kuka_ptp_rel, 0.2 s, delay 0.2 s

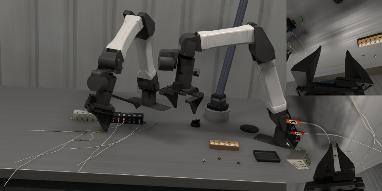R joints 10 20 104 44 100 42, 420 -238 15, 22 -13 -97, 55 83 1, 13. L joints 50 23 77 76 90 51, 268 2 116, 3 -4 -100, -3 100 -4, 75. Camera 1677 798 699, -78 -54 -32, -59 81 6

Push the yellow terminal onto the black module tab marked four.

R: PTP_REL {A1 -0.60, A2 1.20, A3 -1.87, A4 0.39, A5 -0.16, A6 -2.16}
R: GRIP(13.7)
